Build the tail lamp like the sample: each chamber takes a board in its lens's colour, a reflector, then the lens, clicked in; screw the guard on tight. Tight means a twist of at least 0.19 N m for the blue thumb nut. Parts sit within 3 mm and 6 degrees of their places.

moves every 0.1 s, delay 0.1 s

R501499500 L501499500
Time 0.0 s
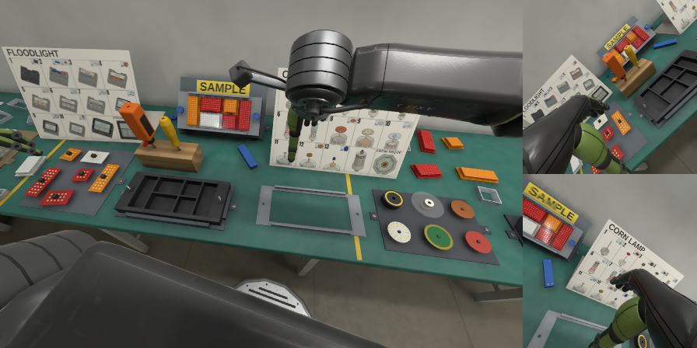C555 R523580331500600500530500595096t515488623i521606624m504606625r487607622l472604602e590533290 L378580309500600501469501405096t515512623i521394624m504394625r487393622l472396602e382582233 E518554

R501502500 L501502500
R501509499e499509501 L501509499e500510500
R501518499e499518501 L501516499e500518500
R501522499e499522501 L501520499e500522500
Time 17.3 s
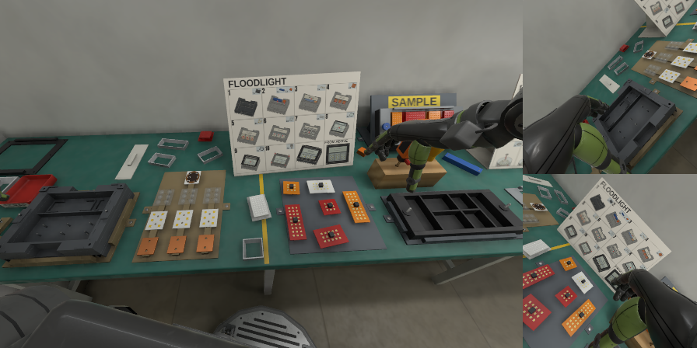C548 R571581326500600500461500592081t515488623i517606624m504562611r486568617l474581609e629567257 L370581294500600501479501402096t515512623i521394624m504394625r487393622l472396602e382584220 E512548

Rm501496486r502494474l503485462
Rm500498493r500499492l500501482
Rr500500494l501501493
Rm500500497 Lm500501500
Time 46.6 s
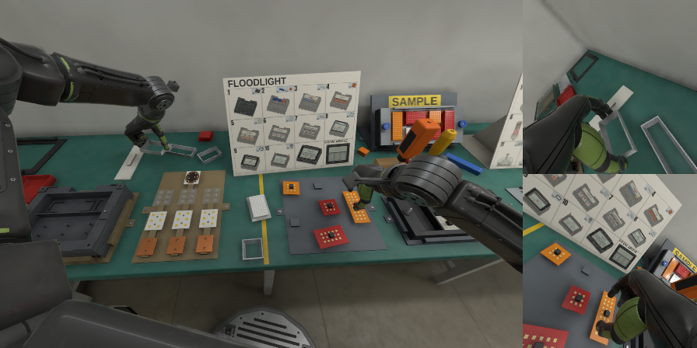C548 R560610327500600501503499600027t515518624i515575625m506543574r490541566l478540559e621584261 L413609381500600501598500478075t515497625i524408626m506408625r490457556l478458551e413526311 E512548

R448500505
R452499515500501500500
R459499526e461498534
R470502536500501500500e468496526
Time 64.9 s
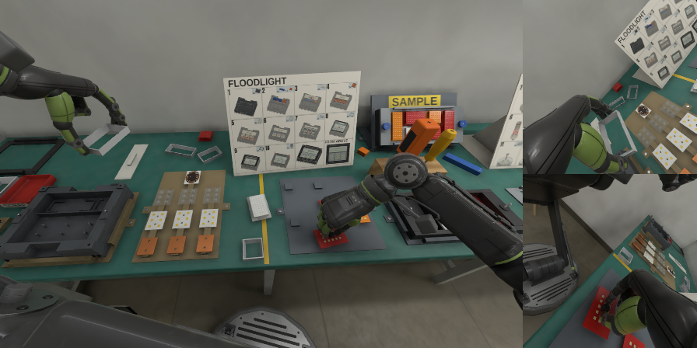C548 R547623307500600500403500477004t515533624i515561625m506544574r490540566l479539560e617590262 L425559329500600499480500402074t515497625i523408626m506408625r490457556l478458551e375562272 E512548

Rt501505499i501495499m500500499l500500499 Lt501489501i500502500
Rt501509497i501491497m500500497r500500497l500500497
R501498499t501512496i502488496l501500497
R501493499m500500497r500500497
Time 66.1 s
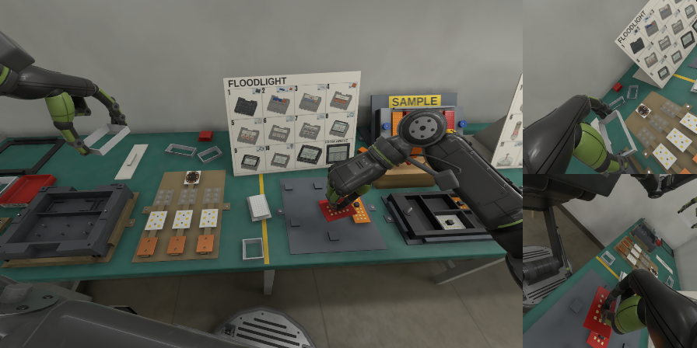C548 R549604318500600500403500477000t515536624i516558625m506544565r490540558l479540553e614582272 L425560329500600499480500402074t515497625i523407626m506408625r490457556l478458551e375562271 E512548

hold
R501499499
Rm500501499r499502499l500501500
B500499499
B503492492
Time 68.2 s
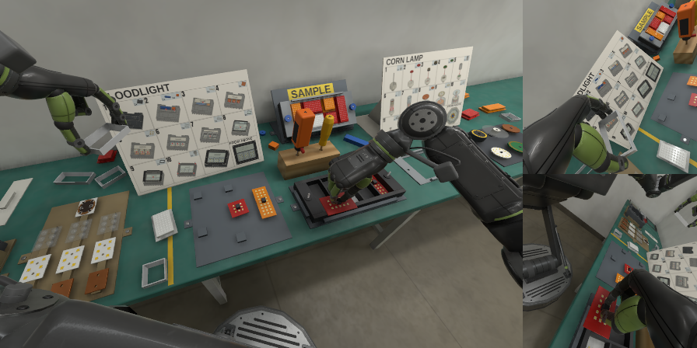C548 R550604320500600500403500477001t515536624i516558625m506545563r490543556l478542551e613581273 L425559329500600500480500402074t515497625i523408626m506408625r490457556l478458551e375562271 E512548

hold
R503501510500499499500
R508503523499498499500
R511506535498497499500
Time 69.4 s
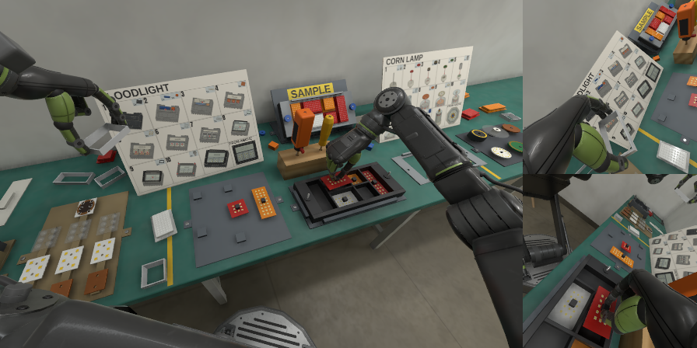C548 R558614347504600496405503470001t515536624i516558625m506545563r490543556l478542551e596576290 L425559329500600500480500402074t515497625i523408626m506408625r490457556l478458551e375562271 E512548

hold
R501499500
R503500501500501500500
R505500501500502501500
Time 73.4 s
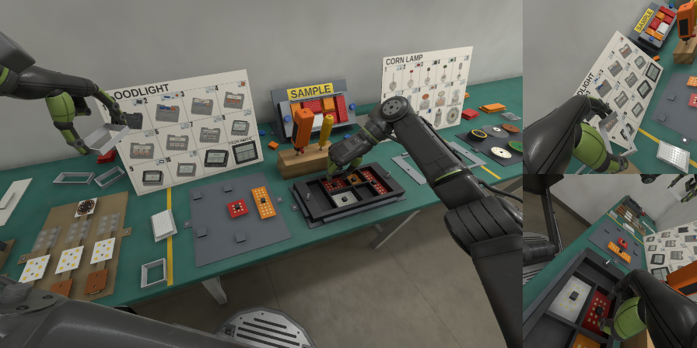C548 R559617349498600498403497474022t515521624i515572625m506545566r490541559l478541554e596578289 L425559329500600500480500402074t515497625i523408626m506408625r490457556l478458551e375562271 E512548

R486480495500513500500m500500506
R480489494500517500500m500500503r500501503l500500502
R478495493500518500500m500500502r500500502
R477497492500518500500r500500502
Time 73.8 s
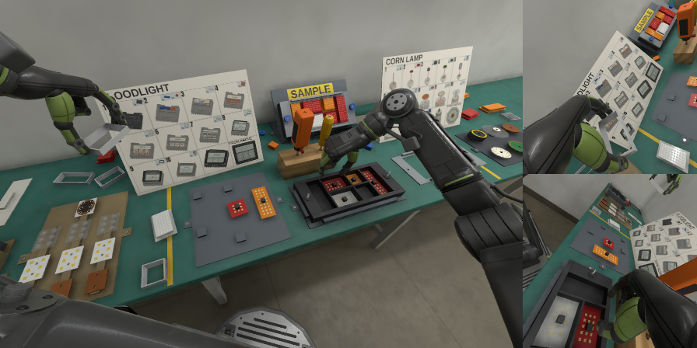C548 R552610348498600499400498494027t515518624i515576625m506544573r490541564l478540557e600579286 L425559329500600500480500402074t515497625i523408626m506408625r490457556l478458551e375562271 E512548

R477498492500519500500l500500501
R477499493500519500500
R477499492500518500500
R477499492500518501500l501500501
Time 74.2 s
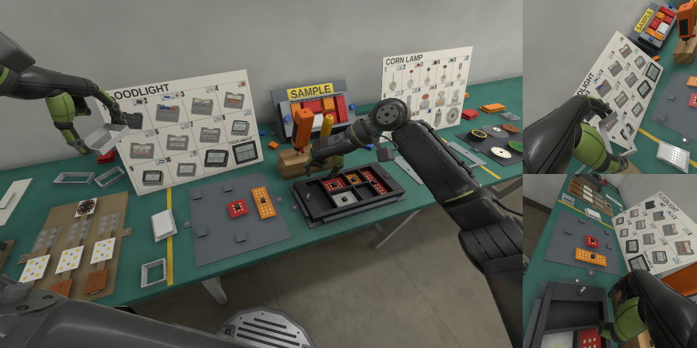C548 R542609345499600499403499522027t515518624i515576625m506544574r490541566l478540558e602584283 L425559329500600500480500402074t515497625i523408626m506408625r490457556l478458551e375562272 E512548

R477499493500519501500e502504496
R477499493500519500500l501499501
R477500492500518499500
R477500492500518500500
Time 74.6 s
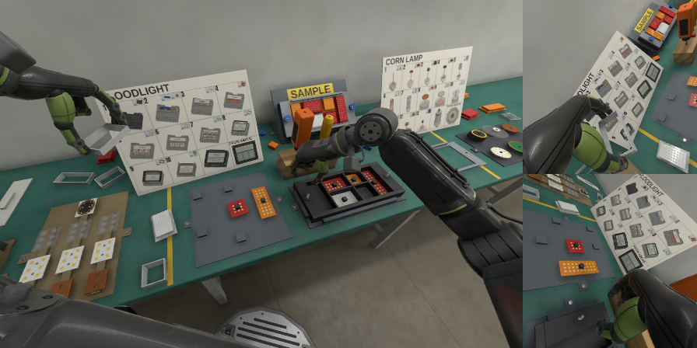C548 R532609342499600500412499548027t515518624i515576625m506544574r490541566l479539559e603586281 L425560329500600500480500402074t515497625i523408626m506408625r490457556l478458551e375562272 E512548

R476499492500519500500
R477499493500519500500
R477500493500518500500
R477500492500519500500
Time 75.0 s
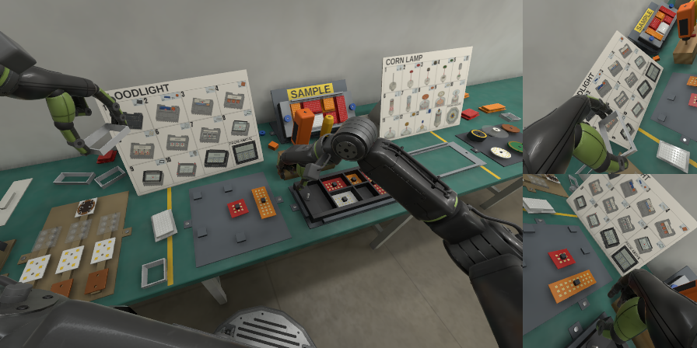C548 R521609339499600500429499571027t515518624i515576625m506544574r490541566l479539559e599588283 L425560329500600500480500402074t515497625i523408626m506408625r490457556l478458551e375562272 E512548

R477500492500519500500
R477501493500518500500
R477503493500518499500
R479506493500518499500
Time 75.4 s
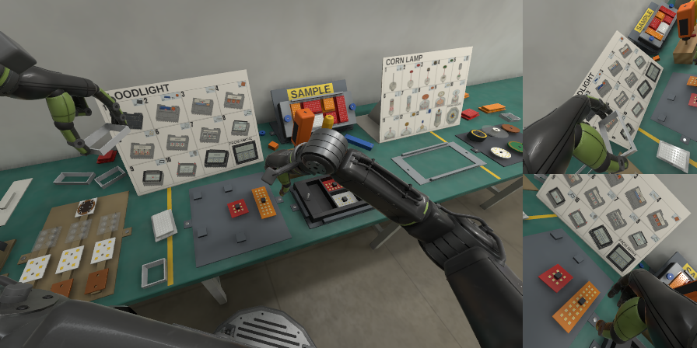C548 R511610337499600500451499587027t515518624i515576625m506544574r490541566l479539559e591590287 L425560329500600500480500402074t515497625i523408626m506408625r490457556l478458551e375562272 E512548

R485510495500515500500
R492513497500511500500
R498510498
hold
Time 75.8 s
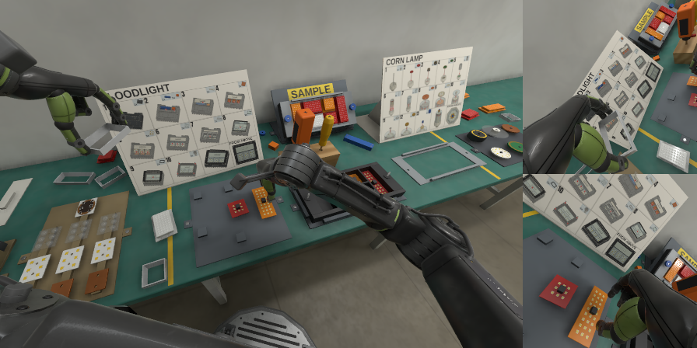C548 R505615335500600500469500595027t515518624i515576625m506544574r490541566l479539559e582593289 L426560329500600500480500402074t515497625i523408626m506408625r490457556l478458551e375562271 E512548

hold
hold
R500502499t500506500i500494500
R499505498t500502500i500498500
R498507498t500509499i501491499m500500499r500500499l500500499
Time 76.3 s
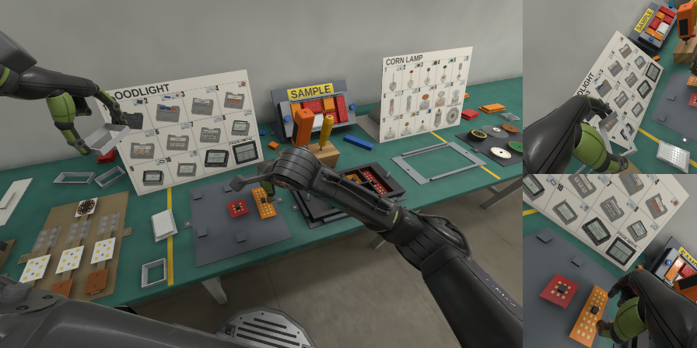C548 R505616335500600500469500595025t515519624i515574625m506544574r490541566l479539559e582594289 L425560329500600500480500402074t515497625i523408626m506408625r490457556l478458551e375562271 E512548

R498507498t500504500i500495500m500500501r500499500l500500501
R499506497m500500501l500500501
R499506497500500500500t500502500i500497500r500500501
R498507498i500497499 Lt498490500m501507500
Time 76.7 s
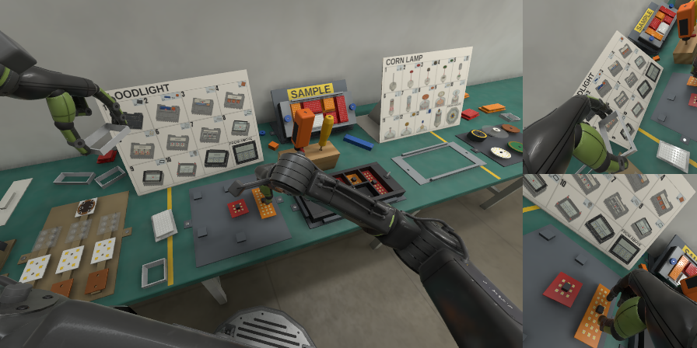C548 R504619334500600500469500595015t515525624i515568625m507543574r490540566l479539560e581596288 L425560329500600500480500402074t515497625i523408626m506408625r490457556l478458551e375562271 E512548

R498508499t500510498i501489497m500500497r500501498l500500498
R499505498t500501500i500498500m499500500r500500499l500500499
Rt501507499i501494499m500500498r500500498l500500498
Rt500500501i500502501m500500501r500500501l500500501 Lt501490501i499502500m500508500
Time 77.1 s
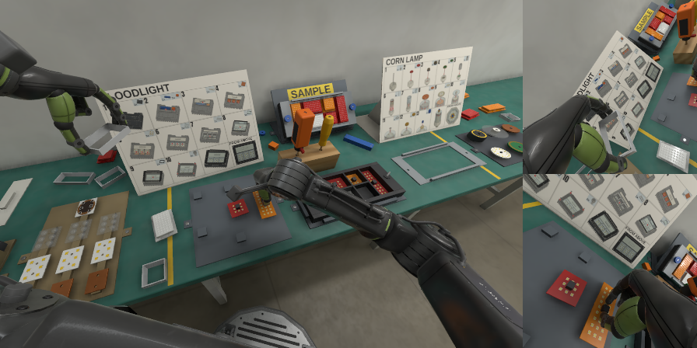C548 R504622334500600500469500595005t515531623i516560624m506543573r490540565l478539559e581597287 L425560329500600500480500402074t514497625i524408626m507408625r490457556l478458551e375562271 E512548

Rt500497501i499504501m500500501
hold
Rt500504501i500498501
R501499500t500505500
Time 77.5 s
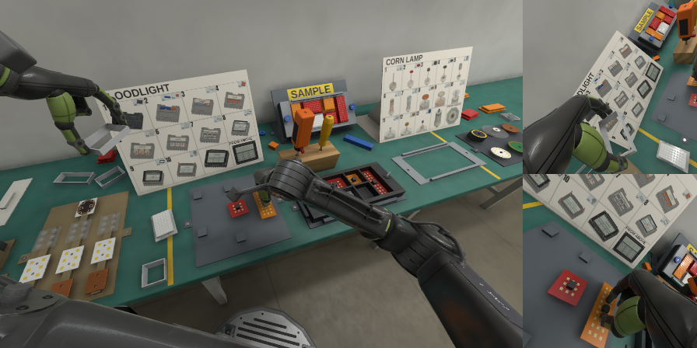C548 R503622334500600500469500595009t515529624i515564625m506543574r490540566l478539560e581597287 L425560329500600500480500402074t514497625i523408626m507408625r490457556l478458551e375562271 E512548

Rt499506500i500495500
Rt500503499i500497499
Rt501507498i501493498m500500499r500500499l501500499
Rt501511497i502490497m500500497r500500497l501500497
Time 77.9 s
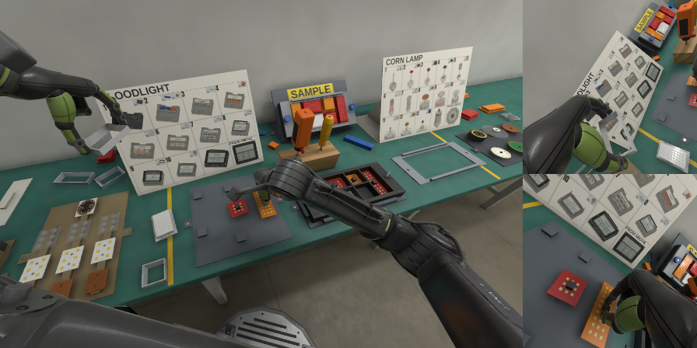C548 R504622334500600500469500595002t515534625i516560626m506543574r490540566l478539560e581597287 L425560329500600500480500402074t515497625i523407626m507408625r490457556l478458551e375562271 E512548

R501498499t501511496i502489496 Lt501490500
R501490499m500500497r500500497l501500497
R503481499t501511497m500500497r500500497l501500498
R512472499499499500500i501490497m500500497l501500498
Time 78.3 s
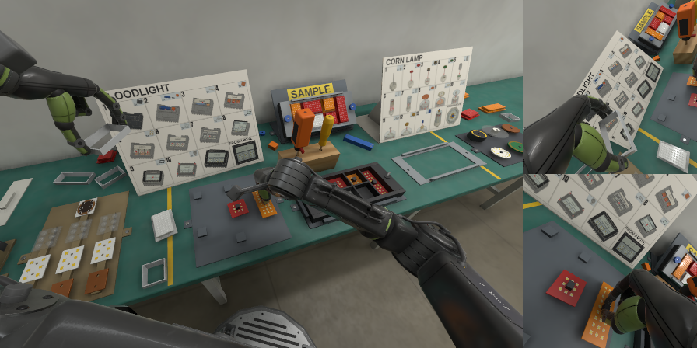C548 R504621334500600500469500595000t515536624i516558625m506544571r490540563l479539557e581597287 L425560329500600500480500402074t515497625i523407626m507408625r490457556l478458551e375562271 E512548

R525468500499500501500m500500497r500500497l500500498
R539476500499500502500e530488494
R549488501m500500497r500501497l500500498e539492485
R552496501498500502500e540496479
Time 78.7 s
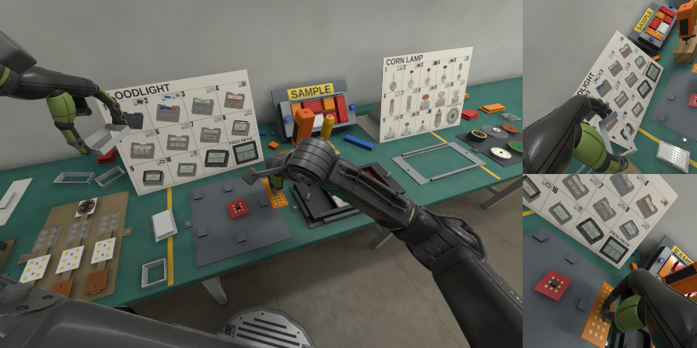C548 R514610334499600499469500595000t515536624i516559625m506544568r490540560l479539554e588592287 L426560329500600500480500402074t515497625i523407626m507408625r490457556l478458551e376562271 E512548

R553499501m500500497l500501498
R552501502499500502500m500500497r499501498
R548504502499500502500
R533510500m500501499r500501499l500501499
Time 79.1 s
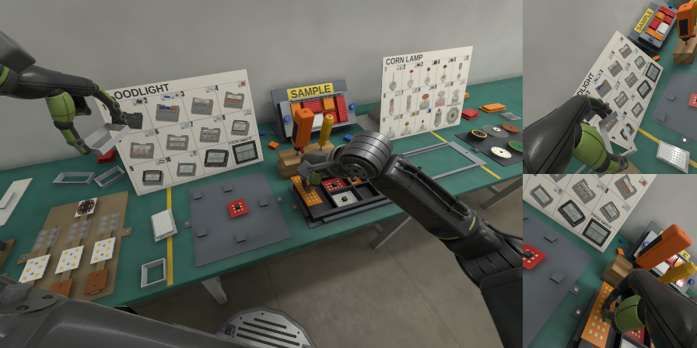C548 R536609335496600497469501595000t515536624i516559625m506544564r490541557l479540552e605590276 L425559329500600500480500402074t515497625i523407626m507408625r490457556l478458551e375562271 E512548

R517513500499500500500
R507509500r500502499l500501499
hold
hold
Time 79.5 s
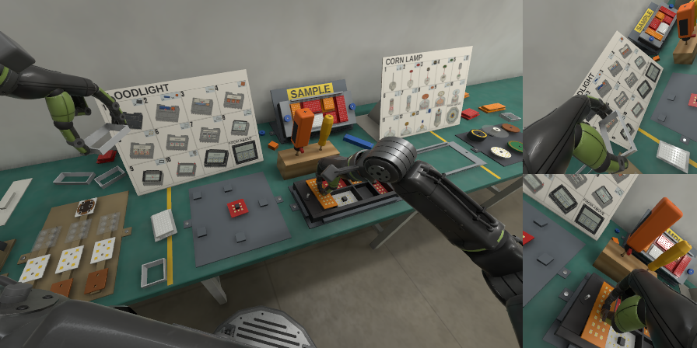C548 R545614336496600496469503595000t515536624i516559625m507545563r490542556l478541551e611591270 L425559329500600500480500402074t515497625i523407626m507408625r490457556l478458551e375562272 E512548

hold
R500500499501501500500
R500503498503502500500
R501504499503502500500
R502504501
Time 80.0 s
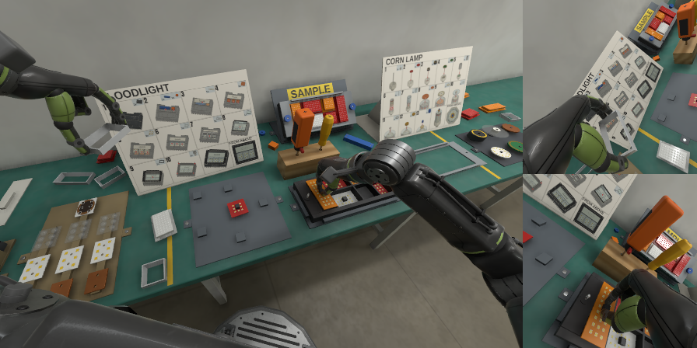C548 R545615336496600498470501595000t515536624i516559625m507545563r490543556l478542551e611592269 L425559329500600500480500402074t515497625i523407626m507408625r490457556l478458551e375562272 E512548

R502504502
R502504502
R503503502
R502503500502501499500
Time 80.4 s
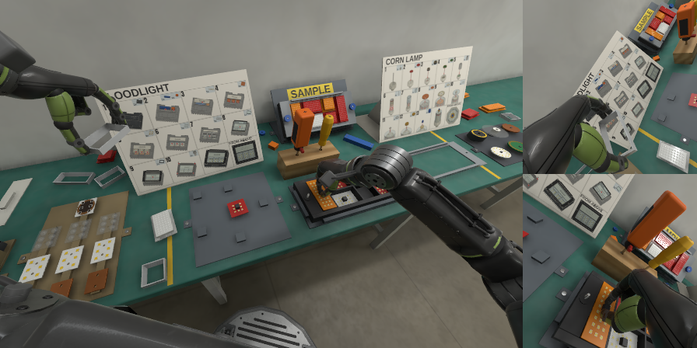C548 R546617337496600499471500596000t515536624i516559625m507545563r490543556l478542551e611593268 L425559329500600500480500402074t515497625i523407626m507408625r490457556l478458551e375562272 E512548

R499504498504501496500
R499504497504500496500
R499504498
R501504499
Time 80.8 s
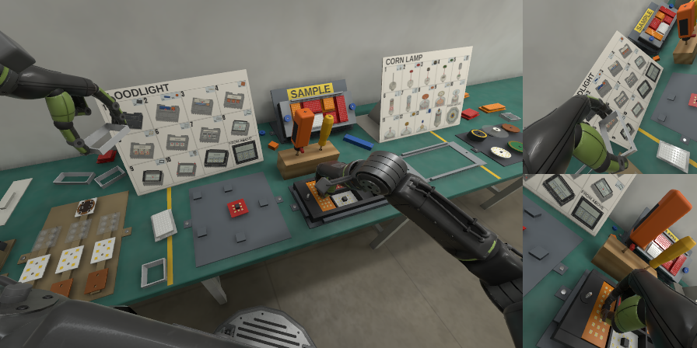C548 R545619337500600503472497596000t515536624i516558625m507545563r490543556l478542551e611594268 L425559329500600500480500402074t515497625i523407626m507408625r490457556l478458551e375562272 E512548

R501505499
R501505499
R501505499
R501505499
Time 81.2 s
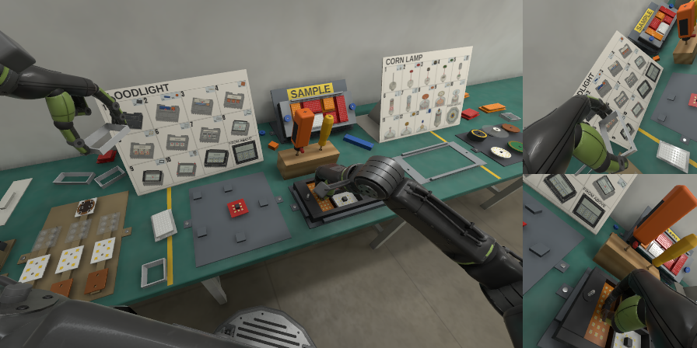C548 R545621337500600503472497596000t515536624i516558625m507545563r490543556l478542551e611595267 L425559329500600500480500402074t515497625i523407626m507408625r490457556l478458551e375562272 E512548

R501504499
R500502499 Li501502500m499508499
hold
R501499499
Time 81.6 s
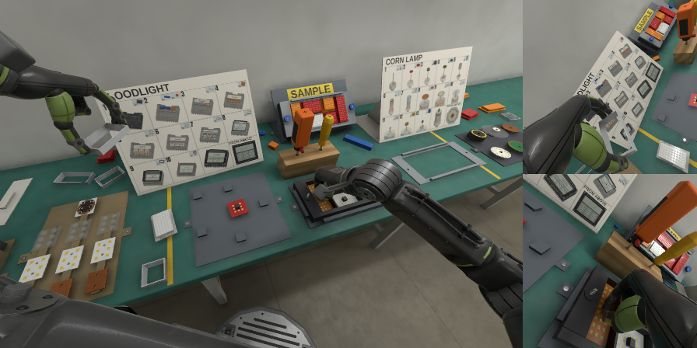C548 R545623337500600503472497596000t515536624i516558625m507545563r490543556l478542551e610596267 L425559329500600500480500402074t515497625i524407626m506408625r490457556l478458551e375562272 E512548

hold
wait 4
Rt501509497i502491497
R500498499t500504499i500496499
R500494499t500499500i500501500
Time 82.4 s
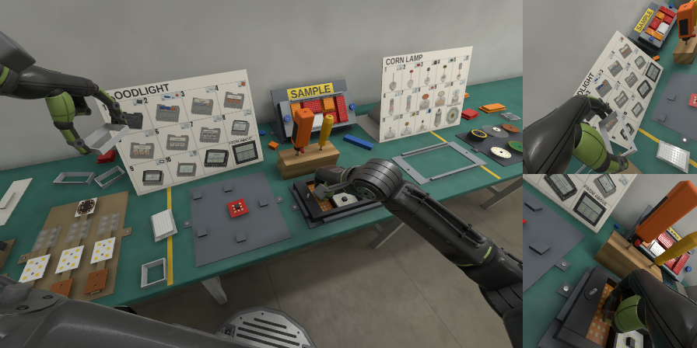C548 R546623337500600503472497596000t515536624i516559625m507545563r490543556l478542551e610595266 L425559329500600500480500402074t516497625i524407626m506408625r490457556l478458551e375562272 E512548

R501490499t500497500i499503500
R501485499t500495500i499504500
R500481499t500485500i499514500m500498503r500498504l500499503
R492477498t500484500i500514500m500498504
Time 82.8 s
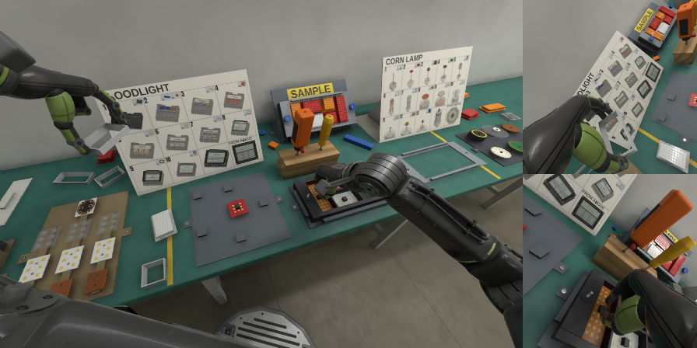C548 R545618337500600503472497596007t515532624i515563626m507545563r490543556l478542551e611594268 L425559329500600500480500402074t516497625i524407626m506408625r490457556l478458551e375562272 E512548

R483476497500499499500m500499507r500498507l501498506
R469482496499498499500t500495500m500500506r500500504l501499503
R457491494499498500500i500501500m500501506r500500504
R452496494499498500500l500500502
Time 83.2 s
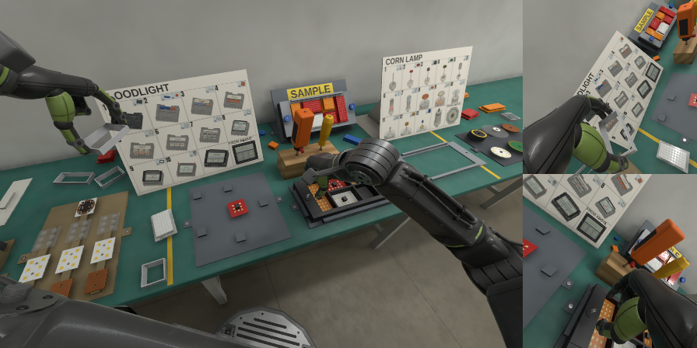C548 R535610336500600502470498595026t515518624i515575626m507543571r490541562l479539556e605592275 L425559329500600500480500402074t516497625i524407626m506408625r490457556l478458551e375562272 E512548

R450499493499497500500r500500502
R451499494500497500500m500500501r500500502
R452499493500498500500l500500502
R452499493500498500500r500499501
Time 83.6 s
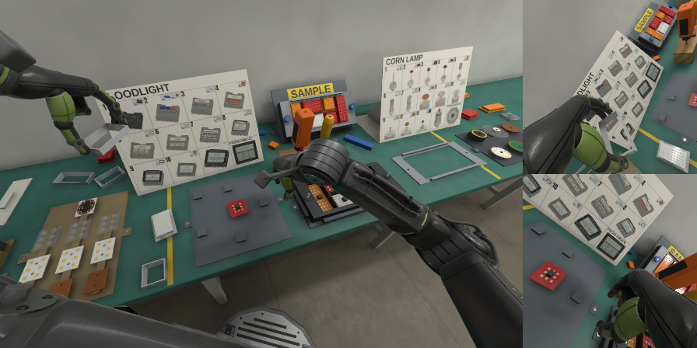C548 R513610333500600501466499594027t515518625i515575626m507544574r490541565l478539558e590593286 L425559329500600500480500402074t516497625i524407626m506408625r490457556l478458551e375562271 E512548

R451500493500498500500l501500501e460496516
R453503494499498500500
R458506494499498500500
R471511495500498500500
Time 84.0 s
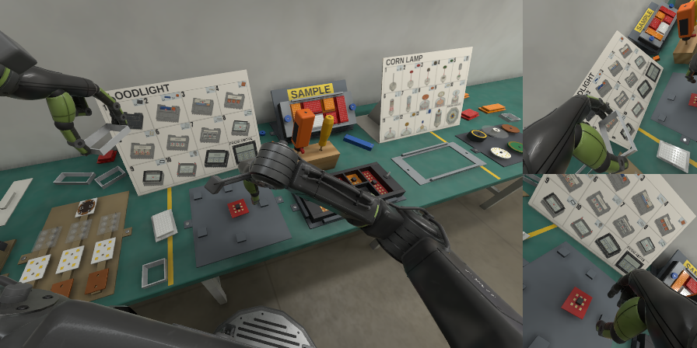C548 R493611331501600500464500593027t515518625i515575626m507544574r490540566l479539559e573592292 L425560329500600500480500402074t516497625i524407626m506408625r490457556l478458551e375562271 E512548

R486513497
R497509499
hold
Li499502501
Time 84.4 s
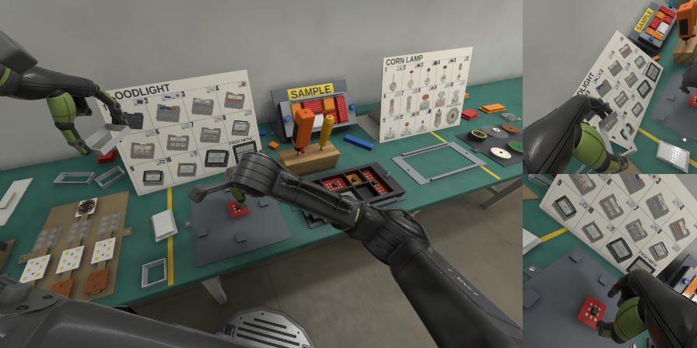C548 R487616330501600500462500593027t515518625i515575626m507544574r490540566l479539559e566594292 L426560329500600500480500402074t516497625i524407626m506408625r490457556l478458551e375562271 E512548

hold
R500499499t500506500i500495500
R500502498
R500505497500499501500t500505500i500494500
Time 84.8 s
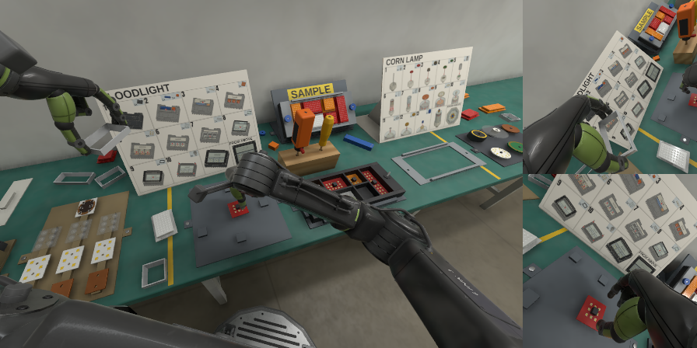C548 R487616330501600500462500593023t515520625i515573626m507544574r490540566l479539559e566594292 L426560329500600500480500402074t516497625i523407626m506408625r490457556l478458551e375562271 E512548

R500506497t500505500i500494500
R499506496t500505500i500495500
R499506496t500501500i500498500
R499506497t501507498i501493498m500500499r500500499
